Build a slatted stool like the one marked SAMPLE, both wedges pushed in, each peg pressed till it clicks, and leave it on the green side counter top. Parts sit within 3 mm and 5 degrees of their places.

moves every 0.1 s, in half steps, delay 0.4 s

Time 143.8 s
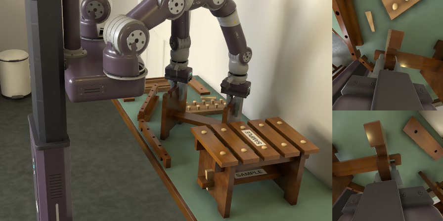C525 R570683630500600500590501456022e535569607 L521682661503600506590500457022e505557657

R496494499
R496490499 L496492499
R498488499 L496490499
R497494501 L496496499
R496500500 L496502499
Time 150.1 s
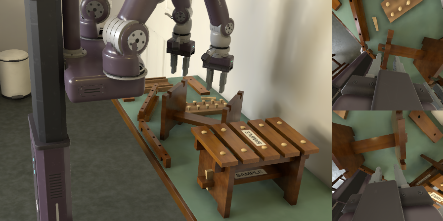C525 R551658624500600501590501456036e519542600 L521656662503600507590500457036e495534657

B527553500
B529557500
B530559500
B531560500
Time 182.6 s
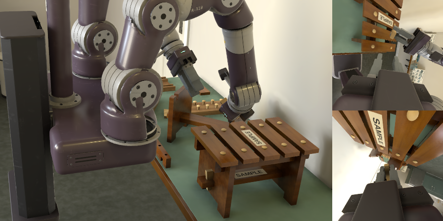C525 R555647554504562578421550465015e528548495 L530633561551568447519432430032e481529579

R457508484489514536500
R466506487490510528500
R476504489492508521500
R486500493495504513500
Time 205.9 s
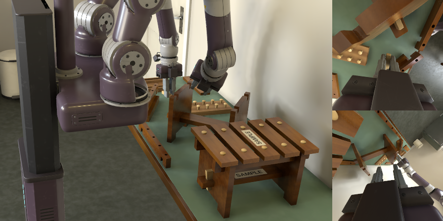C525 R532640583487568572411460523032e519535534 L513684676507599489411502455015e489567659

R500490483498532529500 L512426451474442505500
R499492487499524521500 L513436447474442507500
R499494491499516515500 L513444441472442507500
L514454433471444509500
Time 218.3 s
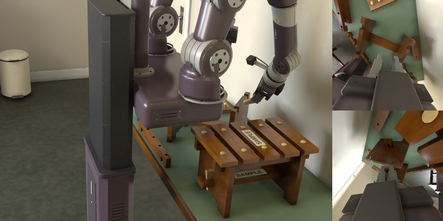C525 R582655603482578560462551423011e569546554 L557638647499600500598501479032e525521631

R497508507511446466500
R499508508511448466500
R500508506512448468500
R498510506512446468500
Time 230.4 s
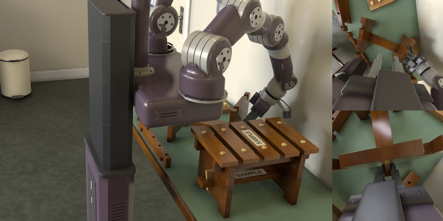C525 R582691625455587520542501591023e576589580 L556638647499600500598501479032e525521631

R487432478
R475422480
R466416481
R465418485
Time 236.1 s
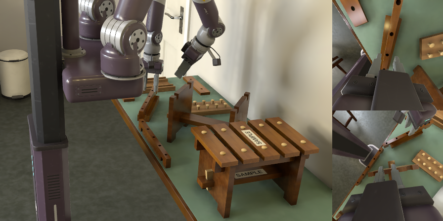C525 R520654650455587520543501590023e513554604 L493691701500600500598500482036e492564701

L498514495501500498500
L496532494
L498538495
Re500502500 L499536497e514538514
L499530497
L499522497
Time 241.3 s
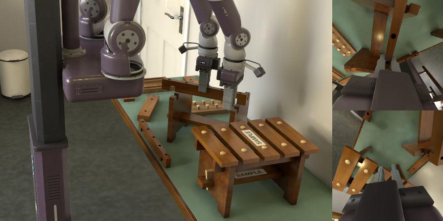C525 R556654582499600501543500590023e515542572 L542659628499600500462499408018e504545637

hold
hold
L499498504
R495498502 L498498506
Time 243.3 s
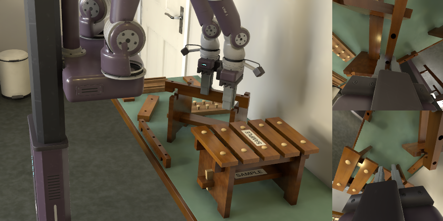C525 R556654582500600500543500590023e514542573 L543660626500600498458498409018e504546637

L497508501
L497508501
L498510499
L497510501
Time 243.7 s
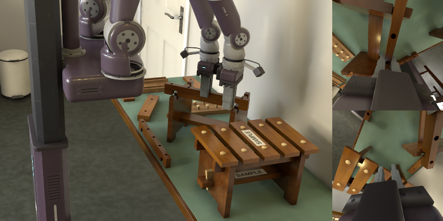C525 R556654582500600500543500590023e514542573 L543662625500600499459499409018e505547635

L497508501
L497508501
L497508501
L497508501
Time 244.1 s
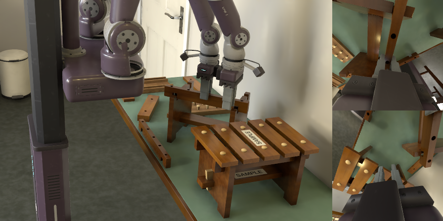C525 R556654582500600500543500590023e514542573 L543665625500600499459499409018e506549635

L497508501
L498510499
L498510499
L498508499
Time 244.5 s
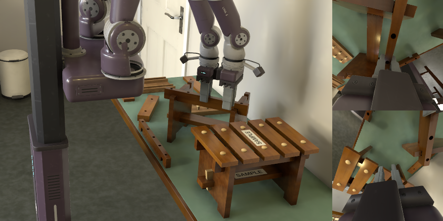C525 R556654582500600500543500590023e514542573 L543667625500600499459499409018e507550635

L497508501
L497508501
L497508501
L498508499
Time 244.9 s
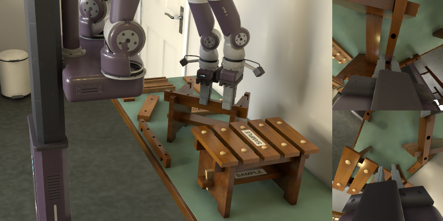C525 R556654582500600500543500590023e514542573 L543670625500600499458499409018e508552635

hold
L497498501
hold
hold
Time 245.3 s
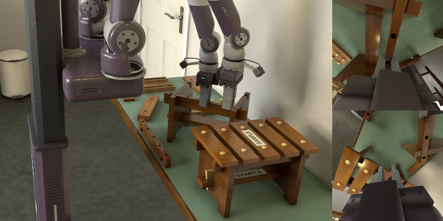C525 R556654582500600500543500590023e514542573 L543672625500600499458499409018e509554634

hold
hold
hold
L498498499500500500516
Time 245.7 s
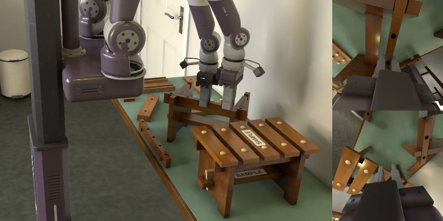C525 R556655582500600500543500590023e515542573 L543672625500600499458499409018e509554634

hold
hold
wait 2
L496488500
L497472501
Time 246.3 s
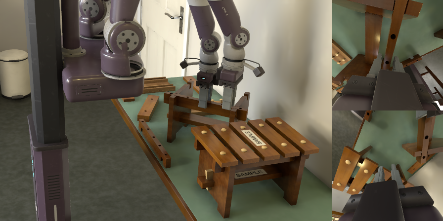C525 R556654582500600500543500590023e514542573 L543672625500600500458499409034e509554634

L489462500501506498500
L477458500501516498500
L456468497500532500500
L436484495500548500503
L423496495500558500500
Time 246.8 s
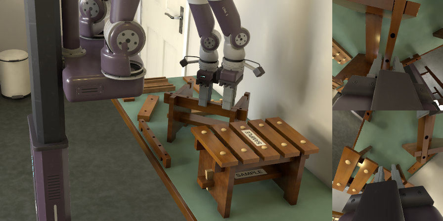C525 R556654582500600500543500590023e514542573 L543669625500600499458499409034e508552635

L419498493499560502500
L421498494499560502500
L421498494499560502500
L412500495499548502500
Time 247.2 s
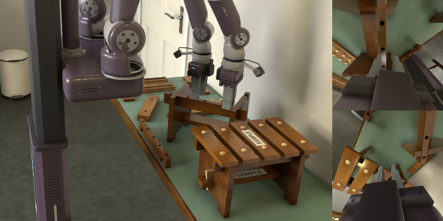C525 R556654582499600500543500590023e515542573 L535663624501600500439500421037e502544634

L400500493500526500500
L407524493502510501500
L427560494e521548455
L456590497499500502500e547584454
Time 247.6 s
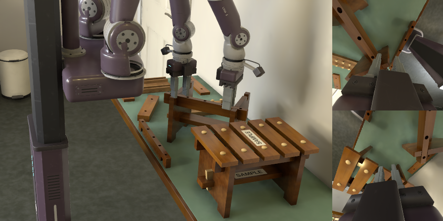C525 R556654582499600500543500590023e515542573 L518663623501600499410500455037e496540632

L483602500e557604461
L496600500
L497584501
L497564501
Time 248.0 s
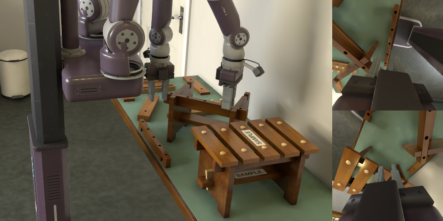C525 R556654582500600500543500590023e515542573 L499669621500600500406500467037e494543624

L497544501
L497524501
L500508500
hold
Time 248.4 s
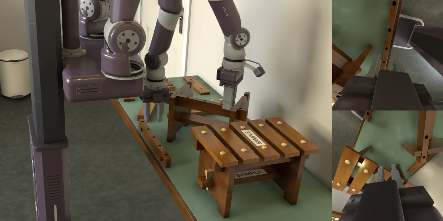C525 R556655582500600500543500590023e515542573 L497690621499600500405499467037e504564618

hold
hold
hold
L497500501
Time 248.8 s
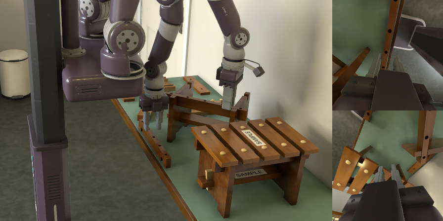C525 R556654582500600500543500590023e515542573 L497697621500600500406500467037e506570617

hold
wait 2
L503514499
L505532498500498500500
L505542498
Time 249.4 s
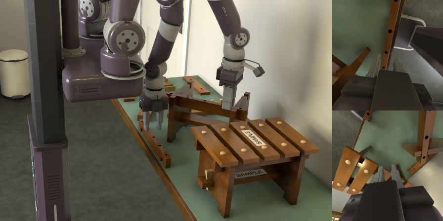C525 R556654582500600500543500590023e515542573 L497697621500600500406500467037e506571617

L503540499
L499532502
L497522501
L497514501
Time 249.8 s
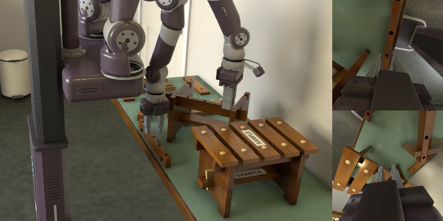C525 R556654582500600500543500590023e515542573 L498701621500600500406500466037e507574617

L497510501
hold
hold
L498498499501500498463
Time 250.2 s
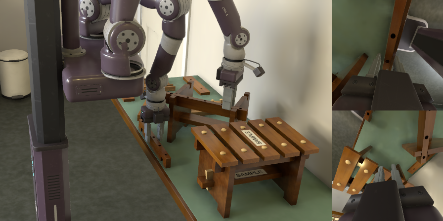C525 R556654582500600500543500590023e515542573 L499708621500600500406500466037e508582616

hold
hold
hold
hold
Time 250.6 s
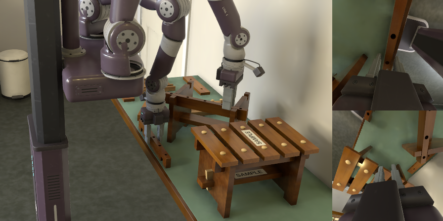C525 R556654582500600500543500590023e515542573 L499709621500600500406500466037e508583616

L499488502
L497474501
L497464501
L497462501
L499466502
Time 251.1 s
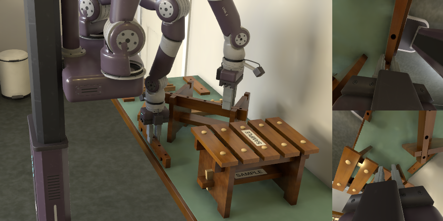C525 R556654582500600500543500590023e515542573 L499709621500600500406500466018e508583615

L497472501
L497484501
hold
hold
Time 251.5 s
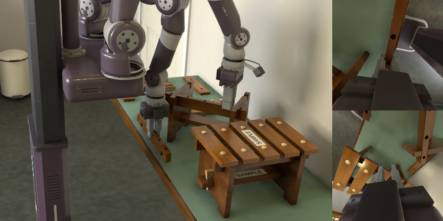C525 R556654582500600500543500590023e515542573 L499703621501600500406501466018e507576616

L498480499500496500500
L498458499500492500500
L497432501500486500500
L497410501500482500500
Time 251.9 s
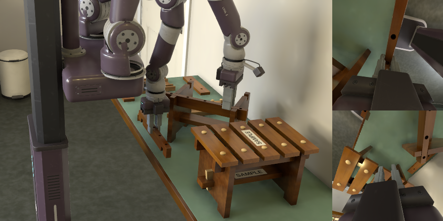C525 R556654582500600500543500590023e515542573 L499699621500600500406500466018e506573616

L499394502500478500500
L504388506499476502500
L520390516501472503500
L541398528502470501500e449414562
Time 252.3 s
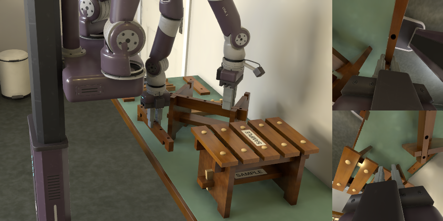C525 R556655582499600500543500590023e515542573 L499691621501600500408501461018e504564618

L564422539502468501500e470444564
L584446548500468500500e497474559
L598472558500472500500e524500551
L603490562503474499500
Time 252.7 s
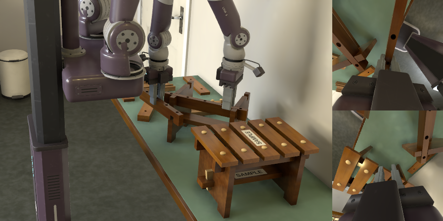C525 R556654582499600500543500590023e515542573 L501667622501600500417500445018e493541626

L603502562503474499500
L601506561501474498500
L599510560501476496500
L595512559503478497500
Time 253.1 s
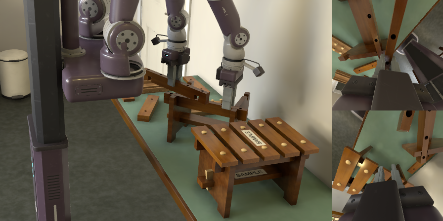C525 R556654582500600500543500590023e515542573 L518655632499600499431499428018e492534639

L584514550501480498500
L568516540501482498500
L549512529501488496500
L531508520501492498500
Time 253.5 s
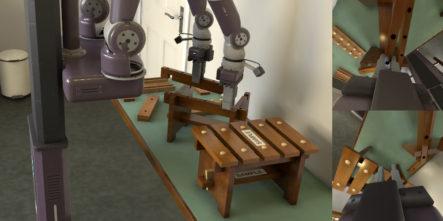C525 R556654582500600500543500590023e514542573 L539656644499600499446499416018e502541648

L515502512
hold
hold
hold
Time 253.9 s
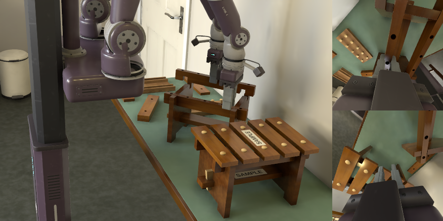C525 R556654582500600500543500590023e514542573 L555659653500600500457499410018e509549653

hold
hold
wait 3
L498500499
L500504500
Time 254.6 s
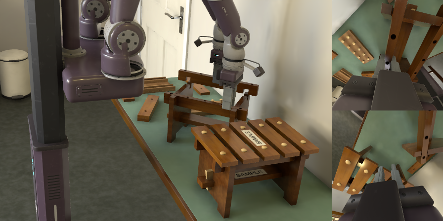C525 R556654582500600500543500590023e514542573 L557660655500600500458500409018e510551653

L499506502501500498500
L499508502
L497508501
L497508501
L498508499
L498508499
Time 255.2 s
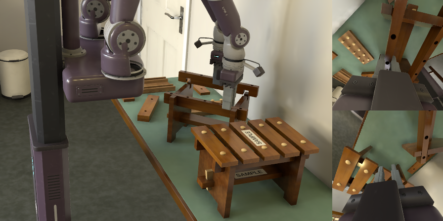C525 R556654582500600500543500590023e514542573 L557661655500600500458500409018e510552653

L498508499
L497508501
L497508501
L496508500
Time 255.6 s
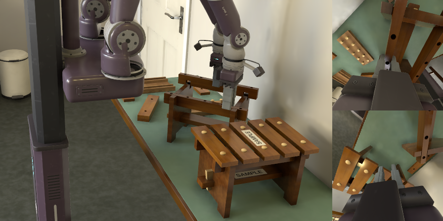C525 R556654582500600500543500590023e514542573 L557664655500600500458500409018e511553654

L496508499
L498508499
L498508499
L497508501
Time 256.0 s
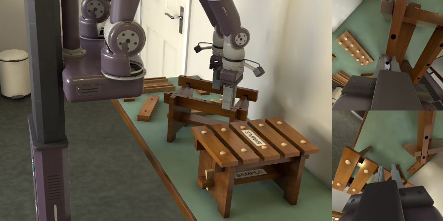C525 R556654582500600500543500590023e514542573 L557666655501600500458500409018e512555654

L498508499
L498508499
L498508499
L498508499
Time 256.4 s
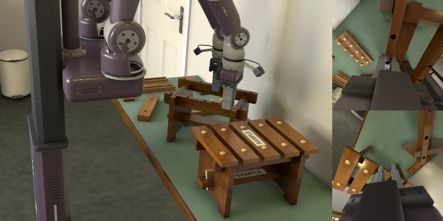C525 R556654582500600500543500590023e514542573 L557668655500600500458500409018e513557653

L498508499
L498508499
L498506499
hold
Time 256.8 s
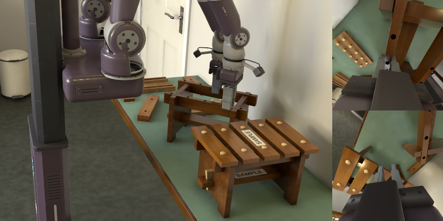C525 R556654582500600500543500590023e514542573 L557671655500600500458500409018e514558654

hold
hold
L498498499
hold
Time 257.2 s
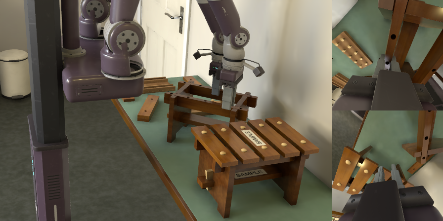C525 R556654582500600500543500590023e514542573 L557672655501600500458500409018e514559654

hold
hold
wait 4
L498498499500500500516
hold
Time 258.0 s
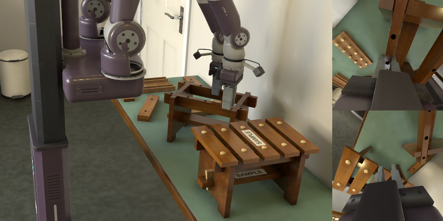C525 R556654582500600500543500590023e514542573 L557672655501600500458500409018e514559654

hold
hold
L497496501
L497482501
L497466501
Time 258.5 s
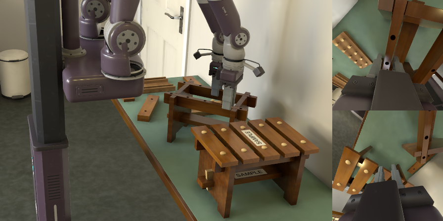C525 R556654582500600500543500590023e514542573 L557672654501600500458500409034e514559653

L497446501
L498434499
L498440499
L498456499
L497476501
